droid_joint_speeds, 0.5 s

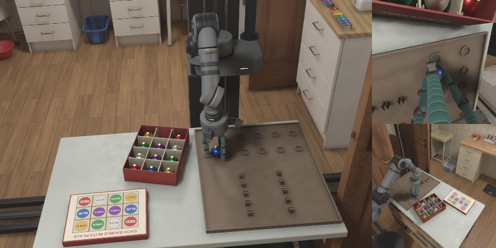R joints 34 -34 44 104 -5 47 41, 523 -58 43, -15 8 -99, -84 -54 9, 58. Torso joints 774. Base. Camera 1796 -216 1164, -79 3 -61, 7 100 -4

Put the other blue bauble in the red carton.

[0.41, -0.42, -0.34, 0.59, 0.90, -0.80, -0.44, 0.55, 0.000, 0.000, 0.000, 0.000]
